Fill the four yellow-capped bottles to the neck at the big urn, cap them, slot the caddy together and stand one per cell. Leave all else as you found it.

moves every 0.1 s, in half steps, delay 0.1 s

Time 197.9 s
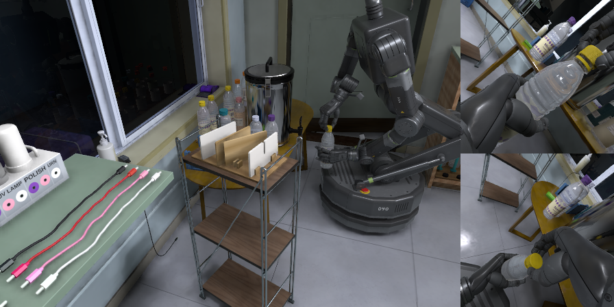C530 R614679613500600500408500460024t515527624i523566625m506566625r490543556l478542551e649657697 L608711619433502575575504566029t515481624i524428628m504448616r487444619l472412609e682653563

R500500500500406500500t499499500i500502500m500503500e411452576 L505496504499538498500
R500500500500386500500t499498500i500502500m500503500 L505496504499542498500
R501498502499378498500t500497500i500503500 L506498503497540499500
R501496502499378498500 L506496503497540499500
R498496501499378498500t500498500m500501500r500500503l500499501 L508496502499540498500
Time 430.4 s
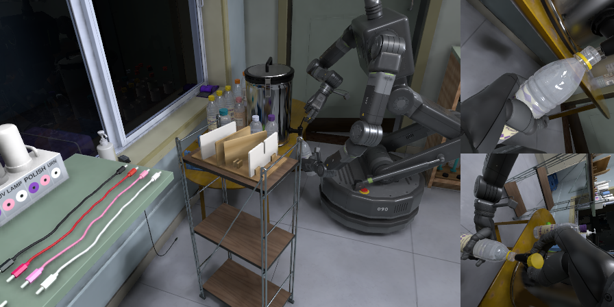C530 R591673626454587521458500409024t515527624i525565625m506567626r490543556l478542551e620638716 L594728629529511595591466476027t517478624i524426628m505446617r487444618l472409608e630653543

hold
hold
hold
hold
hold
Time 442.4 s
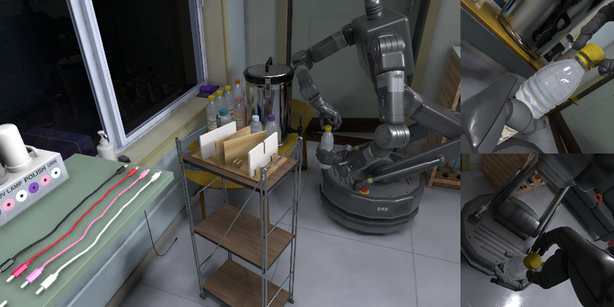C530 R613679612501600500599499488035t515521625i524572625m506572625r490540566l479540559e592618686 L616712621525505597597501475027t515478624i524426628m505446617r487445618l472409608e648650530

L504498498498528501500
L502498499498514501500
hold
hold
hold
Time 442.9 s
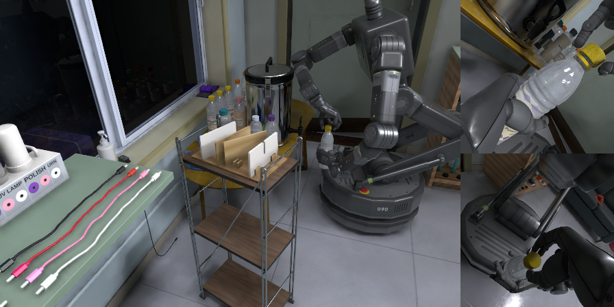C530 R613679613500600500599500490035t515521625i524572625m506572625r490540566l478539560e591617686 L617712620546505588589501453027t515478624i524426628m505446617r487445618l472409608e639649530

hold
hold
L500494500
hold
hold
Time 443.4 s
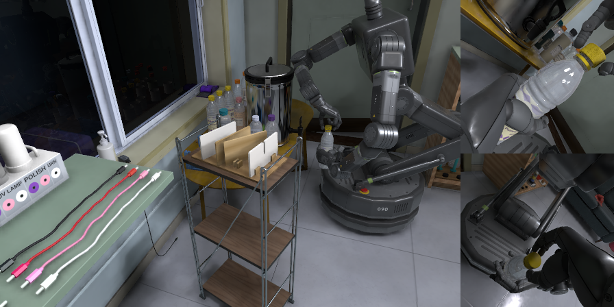C530 R613679613500600500599500490035t515521625i524572625m506572625r490540566l478539560e591617686 L617712621546505588589501454027t515478624i524426628m505446617r487445618l472409608e639649530

hold
L501498502500500500500
L500498504503500501500
L500498504504500500500
L500498504505500502500
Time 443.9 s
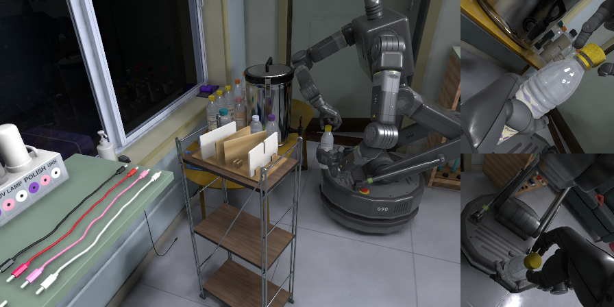C530 R613679613500600500599500490035t515521625i524572625m506572625r490540566l478539560e591617686 L617711620546505589589501454027t515478624i524426628m505446617r487445618l472409608e639649530

hold
L502496504
hold
hold
hold
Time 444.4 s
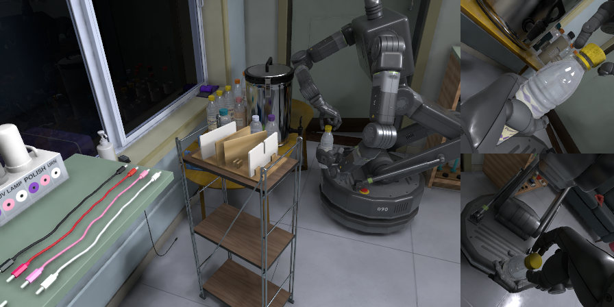C530 R613679613500600500599500490035t515521625i524572625m506572625r490540566l478539560e591617686 L617711621546502589589503454027t515478624i524426628m505446617r487445618l472409608e639650532

hold
Rt500503500i500498500m500498500
Rt500509500i500492500m500492500
Rt500502500i500499500m501500500
Rt501508498i500497499m500497499r500500499l501500499
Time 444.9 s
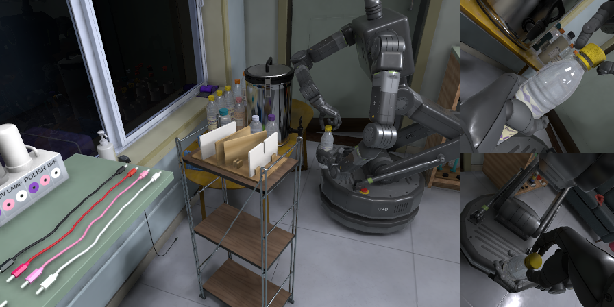C530 R613679613500600500599500490030t515525625i524569625m506569625r490540566l478539560e591617686 L617711621546502589589503454027t515478624i524426628m505446617r487445618l472409608e639650532

Rt501514496i499495498m500496498r500500497l501500497
Rt502518495i499492498m500492498
R503498501500506500500i499491498r500500497l501500497
R503498501500532500500i499490498m500493498r500500497l501501497e503500530 L498498501497486499500
R501498502500564500500 L495498503497472499500
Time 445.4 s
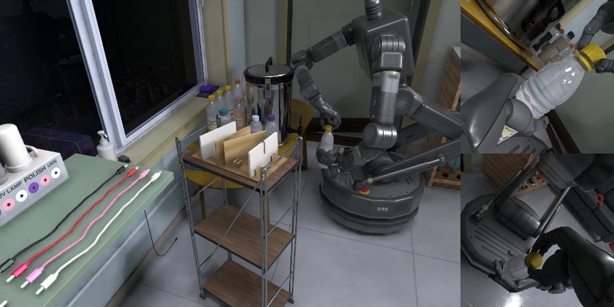C530 R613679613500600500599500489024t515528624i524568625m506567625r490540563l479539557e592617686 L617711621546502589589503454027t515478624i524426628m505446617r487445618l472409608e639650532

R501498502499594503500t502517495r500500497l500500498 L495496503500462500500
R503498501498612501500l500500498 L493496504500460500500
R503500501498618501500i498492498r500501497l500500498 L495498503498460501500
R503498501500618500500e564546582 L495496503498460501500
R503498501500618500500t504517495r500501498l500501499e583568567 L494496501498462501500
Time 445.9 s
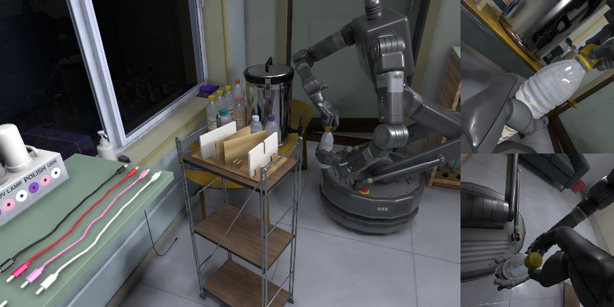C530 R613679613500600500565500424024t514528624i524567625m507567625r490540559l479540553e598621705 L615711622520502598598503480027t515478624i524426628m505446617r487445618l472409608e651651533

R503500501498618501500 L494496501499462498500
R503500501498618501500 L493498499499462498500
R502500499499620503500r500501499l500501499 L494498501499460498500
R502500499501624502500 L493498499497460499500
R502498499501624502500 L493496499497460499500
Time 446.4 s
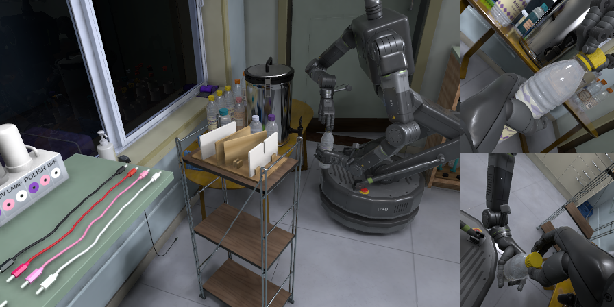C530 R613679613501600500473500404024t514528624i523567625m506567625r490541557l478541552e620640714 L612711622487501599599503513027t515478624i524426628m505446617r487445618l472409608e666653540

R500498500501616502500r499501499 L495496498498460501500
R500498500501598502500e587554420 L495498498500460500500
R501500502503566501500 L495498498499460498500
L495498498497460499500i500502500
R500498500503508501500t504515496 L495498498497460499500
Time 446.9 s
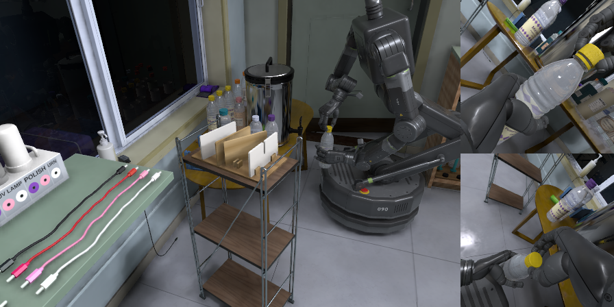C530 R613679613501600499411500454024t514528624i523567625m506567625r490542556l478541551e644656699 L609711621458501591591503542027t516478624i524426628m505446617r487446618l472409608e678653553

Rt503511497i499494498m499496498 L494498497497460499500
L496498497499472498500
R503498501500500500500
Rm500496499
R500498500
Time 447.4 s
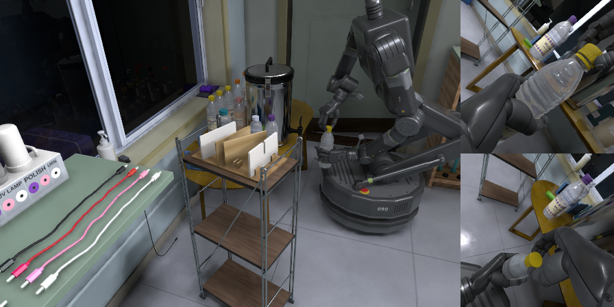C530 R613679613500600500408500461025t515528624i523568625m506567624r490542556l478541551e644656697 L607711620434502575575503566028t516478624i524426628m505446617r487446618l472409608e683653564

hold
Rt501507499i500496499m500497499
Rt500501500i500499500m500499500
R500498500500486500500t500499500i500501500m500501500
R500498500500456500500t500499500i500502500m500502500
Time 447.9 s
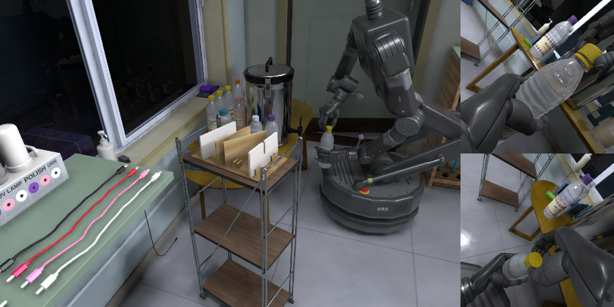C530 R613679613500600500408500461026t515527624i524568625m506567625r490542556l478541551e644656697 L607711620434502575575503566028t516478624i524426628m505446617r487446618l472409608e683653564

R500498500500426500500t500498500i500502500m500502500e434462564
R500498500500400500500i500502500m500503500
R501500502500384500500i500501500
R499498503499378498500t500498500m500501500r500499501l500499501
R499498503499378498500t500497500m500501500r501497503l501498503
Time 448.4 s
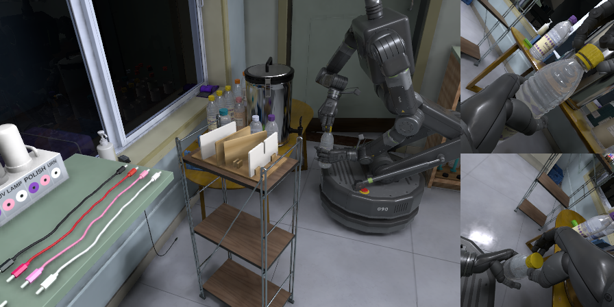C530 R614679612500600501449501414031t515525624i524571625m506571625r490542556l478541551e629646710 L607711620434502575575503566028t516478624i524426628m505446617r487446618l472409608e683653565

R498496501499380498500r500498506l501498505
R498498501499380498500i500501500
R497498499499382498500r500500503
R499498498499382498500r500500502l500500502
R499496498499380498500m501500500r500500502
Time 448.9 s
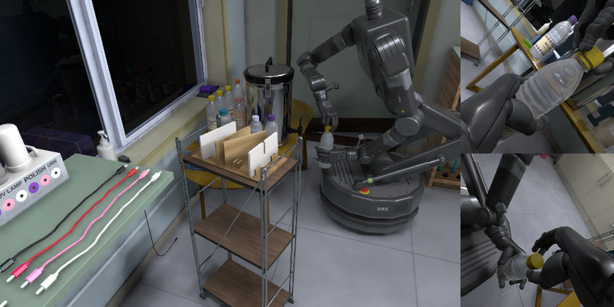C530 R613680613499600501545501411035t515522624i524572625m506572625r490540562l479539556e602624710 L607711620434502575575503566028t516478624i524426628m505446617r487446618l472409608e683653565

R502496499499382498500r500500502l500500502
R502496499499392498500r500500502
R502498499501410497500r500500502l501500502
R500498500502448499500
R500498500500478500500
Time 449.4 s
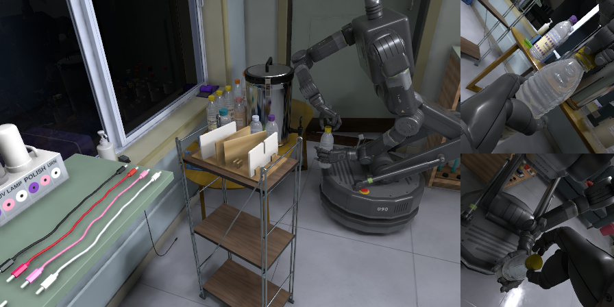C530 R613679613500600500597500474035t515522624i524572625m507572625r490540565l478539558e592618689 L607712620434502575575503566028t516478624i524426628m505446617r487446618l472409608e683653565

hold
hold
hold
Rt500506500i500495500m500495500
Rt500511500i500489500m500489500
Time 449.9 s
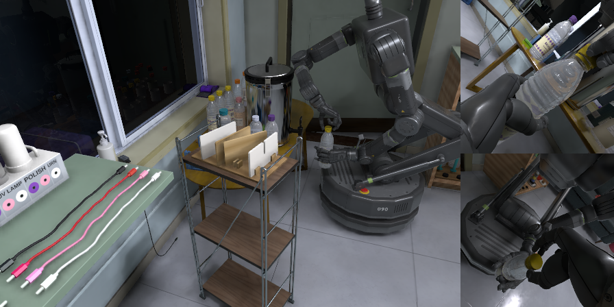C530 R613679613500600500600500490035t515522624i524572625m507572625r490540566l479539559e591617686 L607711620434502575575503566028t516478624i524426628m505446617r487446618l472409608e683653565

Rt500512500i500489500m500489500
Rt501506498i500500499m499499499
Rt502520493i499496497m499494496r500501498l500500498
Rt504531487i498490495m499488493r500500497
R503498501500518500500t503531487i498486495m499485493r500500497l501500497
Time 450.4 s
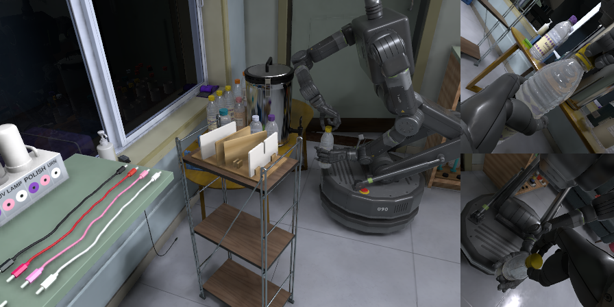C530 R613679613500600500600500490026t515526625i524566625m506567626r490540566l479539559e591617686 L607712620434502575575503566028t515478624i524426628m505446617r487446618l472409608e683653565

R503498501500544500500t502527490i498487497m499485494r500500497
R503498501500572500500t502520494i498490498m500487496r500500497l501501497e514510565
R503498501500590500500r500500497
R501498502500598500500t502521493r500500497l500500498
R503498501500602500500t502524492m500487495r500501497l500500498
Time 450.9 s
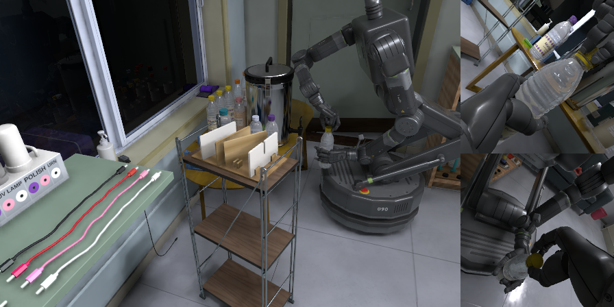C530 R613680613500600500587500451023t515528624i524565625m506567625r490540561l479540555e594619697 L607711620434502575575503566028t515478624i524426628m505446617r487446618l472409608e683653564

R502498499500604500500l500500498
R502498499500604500500t503527490i498488496m499486494r500501498l500501498
R502498499500598500500t503530488i498487496m499484493
R502498499498586501500t504531487i498486495r499501499l500501499
R500498500499570503500m500483493l500501499
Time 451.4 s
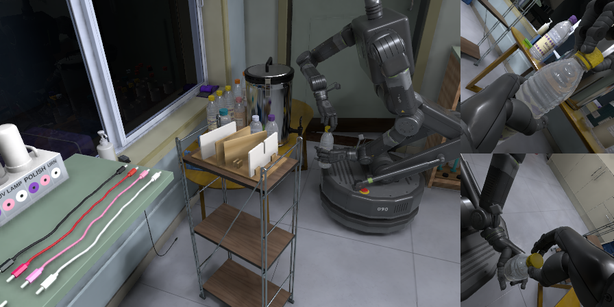C530 R613680613501600500521500402023t515528624i524565625m506567625r490541557l479541552e605626713 L607711620434502575575503566028t516478624i524426628m505446617r487446618l472409608e683653564

R500498500501554502500r500501499
R498498501501544502500
R500498500500540500500
R500500500500540500500
R500498500500540500500
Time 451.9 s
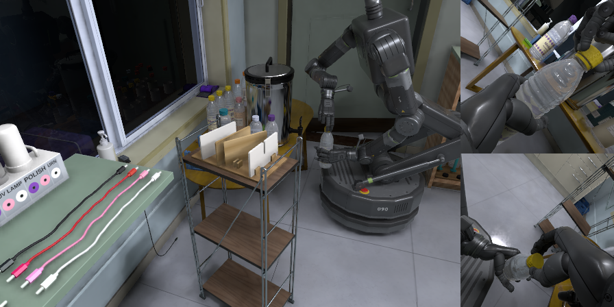C530 R613680613500600500475500403022t511529624i524564624m507568625r490542556l478542551e618638715 L607711620434502575575503566027t516478624i524426628m505447616r488446618l472409608e683653564

R500498500501540502500t510531488i498488497m498481492r499501500
R500498500501538502500
R502500499502538499500t513531487i497488496
R500500500502540499500
R500498500500534500500
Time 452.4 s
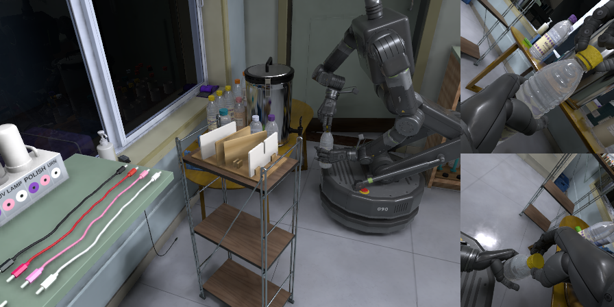C530 R613680613500600499446500416022t508529623i524563625m507568625r490543556l478542551e628645711 L607711620434502575575503566027t516478624i524426628m505447616r488447617l472409608e683653564

R500498500501526502500t516531487m498481491e518516483
R500498500501518502500 Lm500504497r500504498
R500498500502514499500
R500498500502514499500t518532487 Lm500504497r501505498
R500498500500514500500 Li500502500
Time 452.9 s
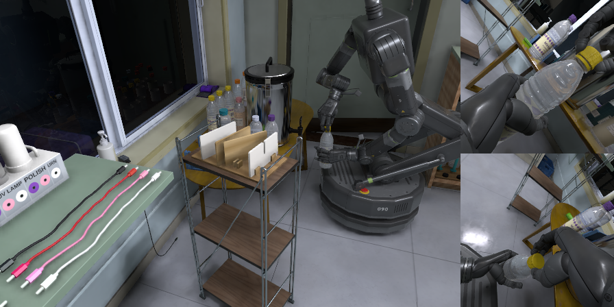C530 R613680613500600500430500428021t507529623i524563624m505568625r490543556l478542551e632649708 L607711620435502576576503565027t515478624i524426628m504448616r487448617l472409608e683653564

R503498501500516500500
R501498502500516500500t519532487
R500498500501516502500
R500498500501516502500
R502498499500516500500
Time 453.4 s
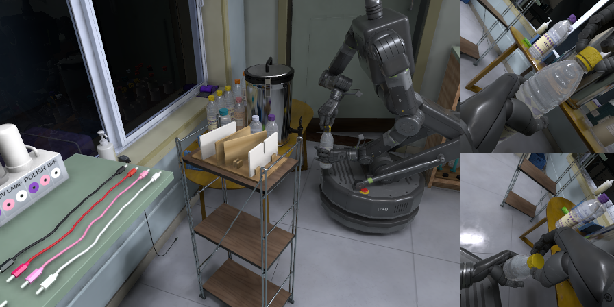C530 R613680613500600499424500435021t509529623i524563624m505568625r490543556l478542551e635651705 L607711620435502576576503565027t515479624i525425628m504448616r488448617l472409608e683653564

R500498500500516500500t518532486
R500498500500494500500 L500498500500500500500
hold
hold
hold
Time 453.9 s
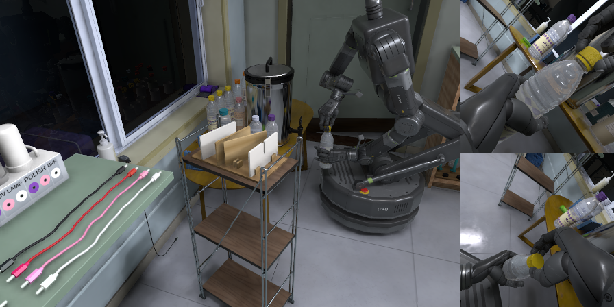C530 R613680613500600500422500437022t512529624i524564625m505567625r490543556l478542551e636652705 L607711620436502576576504564027t516479624i525425628m504449615r488448617l472409608e682653563

Rt517532486i497486495
Rt509517495i498493498m500490496
Rt499500500i501500500m500499500
Rt494498500i501502500m500501500
Rt495498500i500503500m500501500
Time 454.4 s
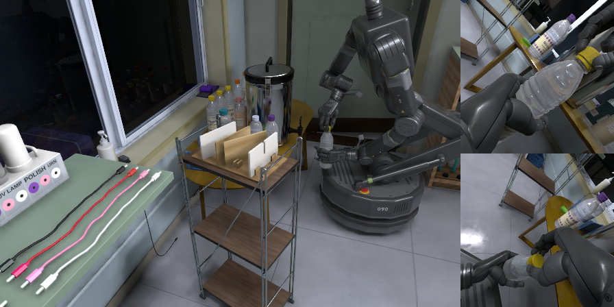C530 R613680613500600499422500437022t517529624i524564624m505568625r490543556l478542551e636652705 L607711620435502576576504565027t516479624i525425628m504449615r488448617l472409608e682653564

Rt497498499i500503500m500501499
Rt498497499i500503500m500502499
Rt499496499i500503500m500503499
Rt500497500m500502500
Rt501497501m501500501r500499502l500499501
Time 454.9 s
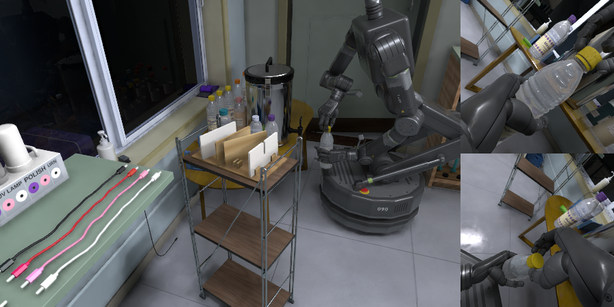C530 R613680613500600500422500438030t512525623i524568624m504572625r490543556l478542551e636652705 L607712620435502576576503565027t516479624i524425628m504449615r488449617l472409608e682653564

R500494500t502498501i500501501m501498501r500500504l501497503
R500488500t502500501i500501501m501498500r500499504l501498505
R498478501m501499500
R495468503500496500500r500497504l500500502
R491456505500490500500t501500500l500500502
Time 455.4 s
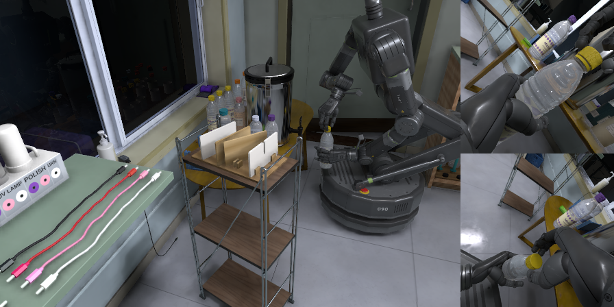C530 R613678613500600499422500438034t514522624i524570625m506571625r490542561l479539555e636652704 L607711620435501576576503565027t516479624i524425628m504449615r488449617l472409608e682653564

R485448506500484500500r500499503
R479442507500476500500i500501500r500500502l501500502e447472508
R473438510500470500500e438464515
R472438511500464500500r500500502l500500502e436456520
R472438511500462500500e439454521
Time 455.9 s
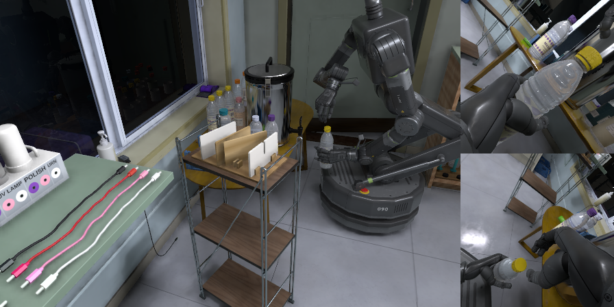C530 R609666614500600499432500426034t515522624i524571625m506571625r490540565l479539558e626647706 L607711620435501576576503565027t516479624i524425628m504449615r488449617l472409608e682653564

R472438511500460500500l500500501e441448520
R472438511500460500500
R472438511500460500500
R472438511500460500500
R472436511500460500500
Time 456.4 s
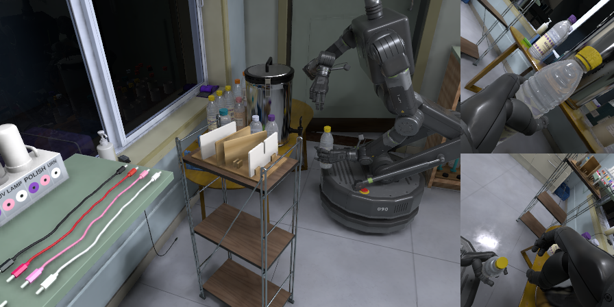C530 R602651617500600500460500408034t515523624i524571625m506571625r490540566l478539559e612635711 L607712620435501576576503565027t516479624i524425628m504449615r488449617l472409608e682653564

R473438512500462500500
R473436512500464500500
R474430516502468499500
R480424522502476499500
R484416529500486500500
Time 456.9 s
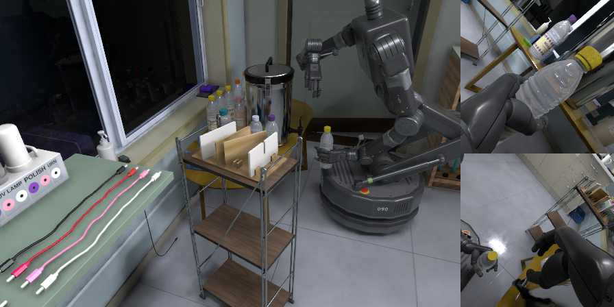C530 R596637620499600500488500401034t515523624i524571625m506571625r490540566l478539559e602622713 L607712620435501576576503565027t516479624i524425628m504449615r488449617l472409608e682653564

R490410537499496498500
R491402543500506500500
R496398548500512500500
R497394549500516500500
R498394551502516499500
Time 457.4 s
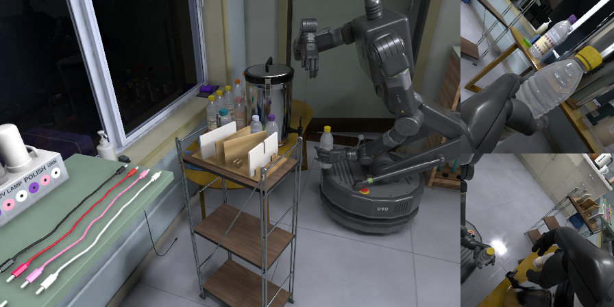C530 R592616628499600500494500400034t515523624i524571625m506571625r490540566l478539559e596608718 L607712620435501576576503565027t516479624i524425628m504449615r488449617l472409608e682653564

R498392551502516499500
R497394549502516499500
R497394549500516500500
R497394549500516500500
R498398548500516500500
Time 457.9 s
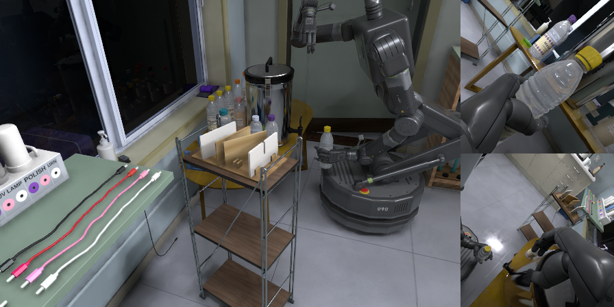C530 R591591640500600500480500402034t515523624i524571625m506571625r490540566l478539559e594591724 L607712620435501576576503565027t516479624i524425628m504449615r488449617l472409608e682653564

R498402544502514499500e515418533
R498416539502512499500e521422532
R499426532500512500500
R501448522
R501474511500504500500
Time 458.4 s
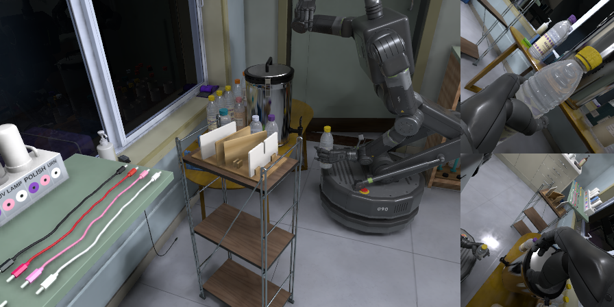C530 R590566652500600500468500405034t515523624i524571625m506571625r490540566l478539559e598573730 L607711620435501576576503565027t516479624i524425628m504449615r488449617l472409608e682653564

hold
hold
hold
hold
hold
